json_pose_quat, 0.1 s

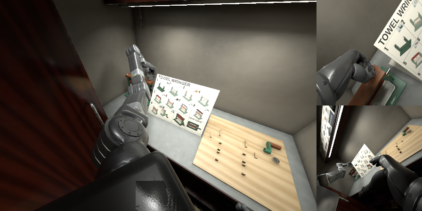R 197 -21 182, -28 96 6, 96 27 3, 96, tips 15 -12 123, 21 106 124, 4 106 125, -13 107 122, -28 104 102. L 317 775 209, 1 0 -100, -100 -5 -1, 10, tips 19 -30 124, 15 -64 125, 7 -45 63, -10 -43 56, -22 -42 51. Base. Head 63 41. Camera 26 79 591, 34 67 -66, 89 -45 0
{"right": {"position": [0.197, -0.021, 0.182], "rotation": [0.574, -0.403, -0.554, -0.448], "gripper": 0.096, "thumb": [0.015, -0.012, 0.123], "index": [0.021, 0.106, 0.124], "middle": [0.004, 0.106, 0.125], "ring": [-0.013, 0.107, 0.122], "little": [-0.028, 0.104, 0.102]}, "left": {"position": [0.317, 0.775, 0.209], "rotation": [0.002, -0.724, 0.690, -0.002], "gripper": 0.010, "thumb": [0.019, -0.030, 0.124], "index": [0.015, -0.064, 0.125], "middle": [0.007, -0.045, 0.063], "ring": [-0.010, -0.043, 0.056], "little": [-0.022, -0.042, 0.051]}, "base": [0.000, 0.000, 0.000], "head": [1.100, 0.720]}

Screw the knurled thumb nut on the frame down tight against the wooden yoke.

{"right": {"position": [0.197, -0.020, 0.182], "rotation": [0.575, -0.403, -0.554, -0.448]}, "left": {"rotation": [0.002, -0.722, 0.692, -0.002], "gripper": 0.000, "thumb": [0.014, -0.070, 0.104], "index": [0.023, -0.022, 0.100], "middle": [0.007, -0.044, 0.063], "ring": [-0.010, -0.043, 0.055], "little": [-0.021, -0.041, 0.052]}}
